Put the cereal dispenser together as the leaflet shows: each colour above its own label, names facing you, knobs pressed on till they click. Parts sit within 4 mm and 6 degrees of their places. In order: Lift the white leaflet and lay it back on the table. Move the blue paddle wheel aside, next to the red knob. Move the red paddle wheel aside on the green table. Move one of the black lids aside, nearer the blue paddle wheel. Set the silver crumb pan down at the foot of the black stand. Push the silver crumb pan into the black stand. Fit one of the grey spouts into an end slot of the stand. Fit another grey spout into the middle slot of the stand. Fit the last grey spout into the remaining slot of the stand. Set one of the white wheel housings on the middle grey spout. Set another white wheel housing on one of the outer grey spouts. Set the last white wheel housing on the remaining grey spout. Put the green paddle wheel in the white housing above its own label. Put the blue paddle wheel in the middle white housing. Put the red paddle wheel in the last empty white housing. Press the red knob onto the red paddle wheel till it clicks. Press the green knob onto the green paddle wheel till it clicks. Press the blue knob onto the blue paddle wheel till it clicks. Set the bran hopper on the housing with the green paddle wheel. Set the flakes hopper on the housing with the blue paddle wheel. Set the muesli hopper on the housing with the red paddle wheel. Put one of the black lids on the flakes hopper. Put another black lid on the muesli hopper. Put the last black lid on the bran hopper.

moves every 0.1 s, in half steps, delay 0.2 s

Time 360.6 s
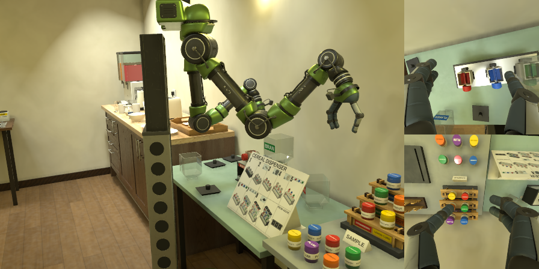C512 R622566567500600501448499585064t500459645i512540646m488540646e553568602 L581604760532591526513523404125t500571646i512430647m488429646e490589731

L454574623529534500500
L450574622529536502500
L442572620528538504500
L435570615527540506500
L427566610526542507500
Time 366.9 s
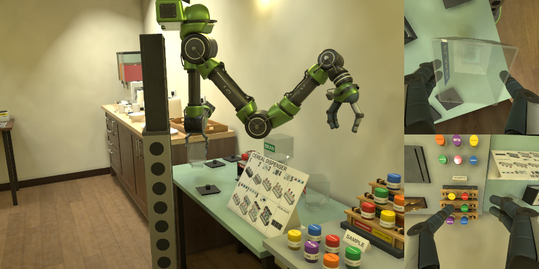C512 R622566568500600501448499585064t500459645i512540646m488540646e553568602 L488635794498598482401501513105t500562646i512439647m488439646e486588719

L563468524486550496500
L568466520488550497500
L570466514489552495500
L571464508492552495500
L571462501492552495500
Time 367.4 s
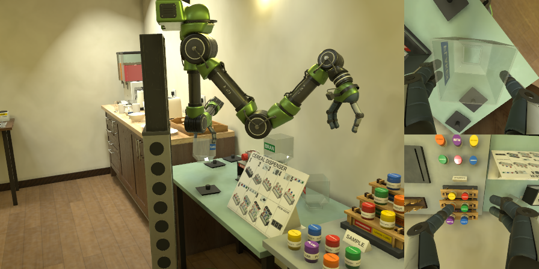C512 R622566568500600501448499585064t500459645i512540646m488540646e553568602 L500629799493596475411505545105t500562646i512439647m488439646e487588727

L571460493494552494500
L571458486494552494500
L570456481495552492500
L571456475495550492500
L572454470497550493500
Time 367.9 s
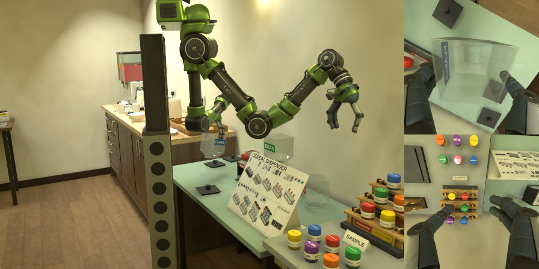C512 R622566568500600501448499585064t500459645i512540646m488540646e553568602 L514622798487596474432510573105t500562646i512439647m488439646e488589730

L570454465498550492500
L569454459500552493500
L567454455501552491500
L566454450501550491500
L565454447499550490500
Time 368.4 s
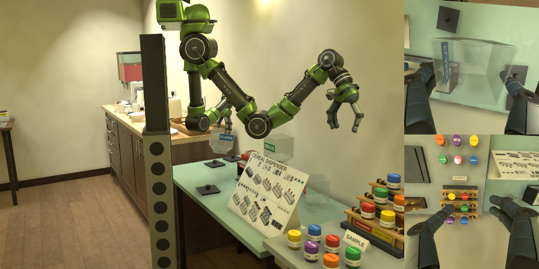C512 R622566568500600501448499585064t500459645i512540646m488540646e553568602 L529613791482596479464514592105t500562646i512439647m488439646e488589730

L565454444499550490500
L564454441499550490500
L563456439500550488500
L564458434500550488500
L563462431500552488500
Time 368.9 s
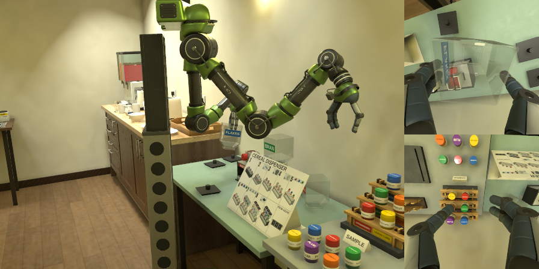C512 R622566567500600501448499585064t500459645i512540646m488540646e553568602 L541605782482597485494514599105t500562646i512439647m488439646e488589730

L564464427500552488500
L562468426500552488500
L562472423500550488500
L559476424500550488500
L557478423499550487500
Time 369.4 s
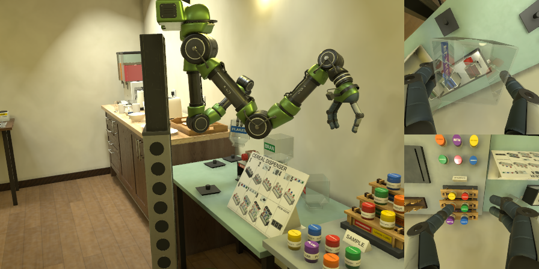C512 R622566567500600501448499585064t500459645i512540646m488540646e553568602 L554598768485598492529512595105t500562646i512439647m488439646e489589731

L557482423498550489500
L556486424499550487500
L555490426499550487500
L552494427500550488500
L550498430500550488500
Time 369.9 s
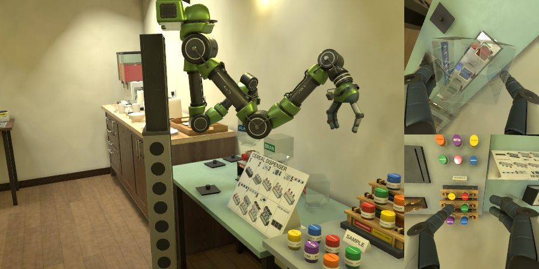C512 R622566567500600501448499585064t500459645i512540646m488540646e553568602 L566595752491600497562508578105t500562646i512439647m488439646e491588731

L546504432500550488500
L542510439500550488500
L535518446500548488500
L526524460499540490500
L517532473500528493500
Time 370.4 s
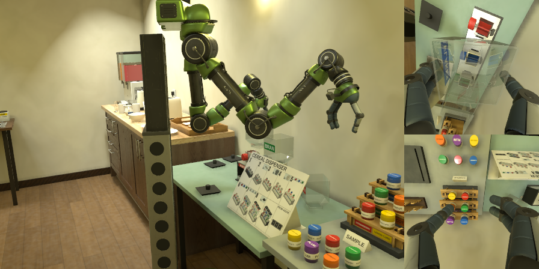C512 R622566567500600501448499585064t500459645i512540646m488540646e553568602 L575596741496600500583503555105t500562646i512439647m488439646e491588731

L507532485
L502526494
L498518499
L499510502
L497506501
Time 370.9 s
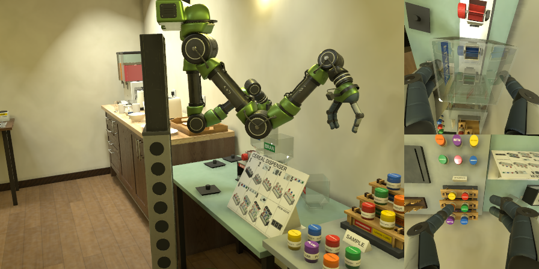C512 R622566567500600501448499585064t500459645i512540646m488540646e553568602 L578601736500600500591500542105t500562646i512439647m488439646e487588731

L497504501
hold
hold
hold
hold
